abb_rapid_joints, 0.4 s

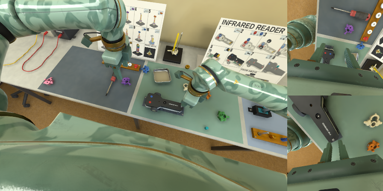R joints 68 36 -83 119 -152 112 153, 367 -120 887, 0 0 -100, 95 -31 0, 20. L joints 90 47 -84 125 124 -114 25, 384 173 1007, 0 0 -100, 100 -1 1, 58. Torso joints 346. Base. Camera 124 16 1361, 43 11 -89, 25 -97 0
T_ROB_R: MoveAbsJ [67.7,36.0,-83.3,119.2,-152.1,112.4,152.6], vmax, fine, tool0;
T_ROB_R: g_MoveTo 19.8;
T_ROB_L: MoveAbsJ [89.8,46.8,-84.3,125.2,124.0,-114.0,24.8], vmax, fine, tool0;
T_ROB_L: g_MoveTo 57.6;
Set_torso [345.6];
Set_base [0.0,0.0,0.0];

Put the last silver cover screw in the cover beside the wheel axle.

T_ROB_R: MoveAbsJ [77.7,41.2,-90.9,113.4,-139.6,100.8,100.0], vmax, fine, tool0;
